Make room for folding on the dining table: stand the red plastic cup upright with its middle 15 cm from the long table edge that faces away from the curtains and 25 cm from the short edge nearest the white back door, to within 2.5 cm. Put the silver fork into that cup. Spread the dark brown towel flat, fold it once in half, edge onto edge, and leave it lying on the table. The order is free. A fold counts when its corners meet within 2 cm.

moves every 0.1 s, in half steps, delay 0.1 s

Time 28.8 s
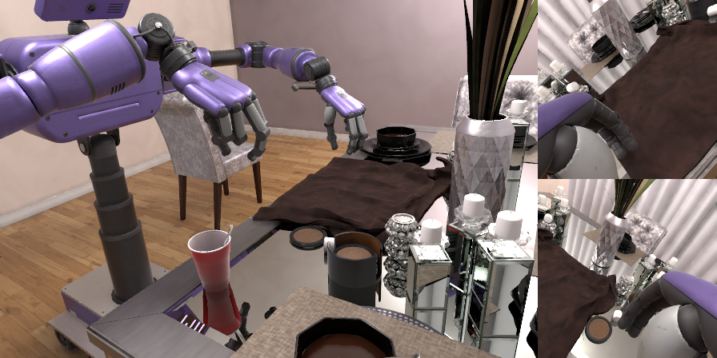C522 R475577496507599513590499457061t526537718i541624720m511624719r483570616l463569604e347535425 L564624628500600500432500573058t526461718i541376719m511376719r483430615l463432604e477537759

R527526571486496508500t500501500i500499500m500499500r499500500l501500500e578492553
R525534562488496504500t500501500m500501500r500500501l500500501e565504547
R523540554491496504500
R519548545493496503500i500501500
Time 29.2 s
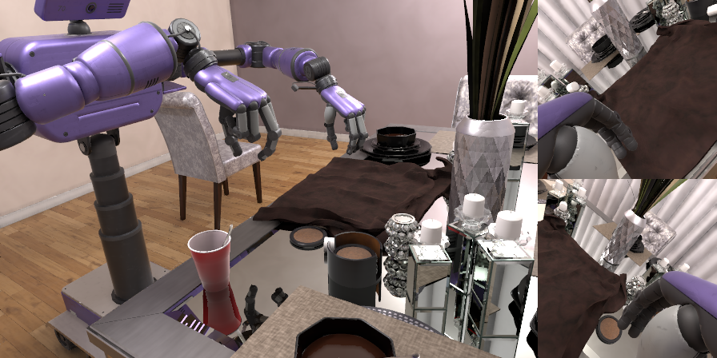C522 R481585509500600503591501459058t526539718i541624720m511624719r483570616l462569604e362532436 L564624628500600500432499573058t526461718i541376719m511376719r483430615l463432604e477537759

R518552535496498500500
R515554526497498498500
R511556516
R510556511e505538508
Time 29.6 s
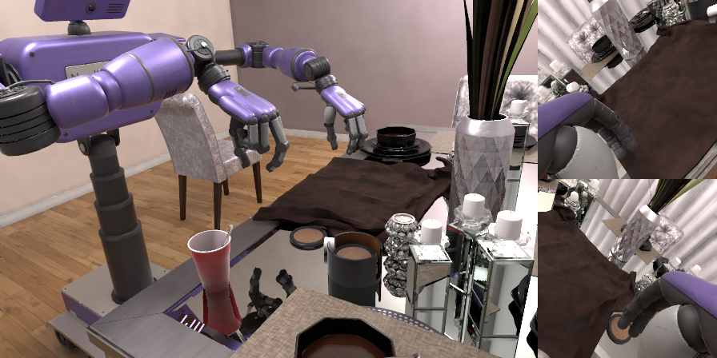C522 R485597515499600499592501460059t526539718i541624719m511625719r483570616l462569604e368537442 L564624628500600500432500573058t526461718i541376719m511376719r483430615l463432604e477537759

R509556508
R509554508
R507556507501500498500
R507558507
